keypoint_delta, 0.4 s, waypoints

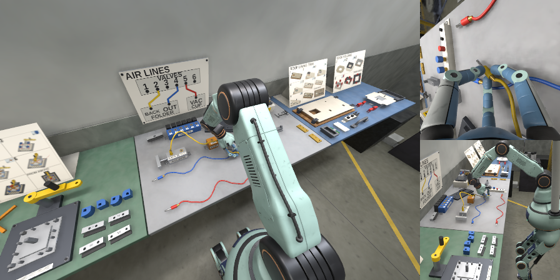R 156 645 485, 62 76 -18, -73 65 20, 13, tips 0 -19 146, 13 2 146, -12 1 145. Base. Head -25 48. Camera 1521, 0 74 67, 100 0 0

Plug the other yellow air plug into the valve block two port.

R500476500490507502509490496t500501499i486495495m513496494 B500500500 E501500
